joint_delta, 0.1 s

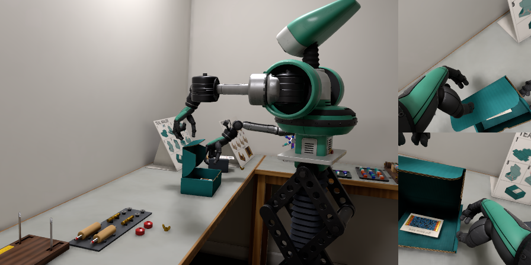R joints 21 43 -30 101 52 -57 33, 493 -164 906, -12 41 -90, 99 9 -9, 25, tips 15 26 125, 23 67 125, 6 67 125, -10 40 66, -21 39 59. L joints 89 11 -90 72 67 -85 80, 547 -19 1042, -27 -9 -96, -91 -31 28, 42, tips 15 -18 124, 24 -75 125, 6 -75 125, -10 -40 66, -22 -39 60. Torso joints 355. Base. Camera -356 1412 1292, 50 -85 -14, -86 -51 5

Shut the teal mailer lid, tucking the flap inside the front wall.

R492493496489489514500499t500500500i501500501m500500500r500500500l500500500 L485504493518488509513499t500500500i500500500m500500500r500500500l500500500 B500500500
